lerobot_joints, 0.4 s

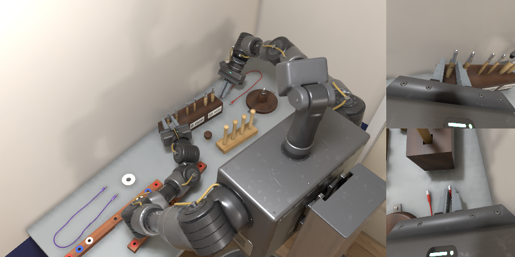R joints 81 28 -131 33 -39 65 -158, 631 -361 16, -8 57 -82, 99 14 0, 7. L joints 41 10 -88 90 51 -42 -149, 615 -41 91, 93 -33 -18, -33 -94 0, 26. Torso joints 744. Base. Camera -201 540 1246, 48 -42 -77, -65 -76 1
{"right_j1.pos": 80.6, "right_j2.pos": 27.8, "right_j3.pos": -131.3, "right_j4.pos": 32.9, "right_j5.pos": -39.2, "right_j6.pos": 65.0, "right_j7.pos": -158.0, "right_grip.pos": 6, "left_j1.pos": 40.8, "left_j2.pos": 10.1, "left_j3.pos": -88.4, "left_j4.pos": 90.1, "left_j5.pos": 51.0, "left_j6.pos": -42.2, "left_j7.pos": -149.1, "left_grip.pos": 24, "t1.pos": 743.8, "forward.pos": 0.0, "left.pos": 0.0, "turn_left.pos": 0.0}

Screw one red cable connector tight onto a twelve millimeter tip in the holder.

{"right_j1.pos": 85.5, "right_j2.pos": 30.6, "right_j3.pos": -130.1, "right_j4.pos": 39.8, "right_j5.pos": -43.0, "right_j6.pos": 62.1, "right_j7.pos": -158.6, "right_grip.pos": 0, "left_j1.pos": 40.8, "left_j2.pos": 10.1, "left_j3.pos": -88.5, "left_j4.pos": 90.1, "left_j5.pos": 51.2, "left_j6.pos": -42.3, "left_j7.pos": -149.2, "left_grip.pos": 20, "t1.pos": 743.9, "forward.pos": -0.1, "left.pos": 0.0, "turn_left.pos": 0.0}
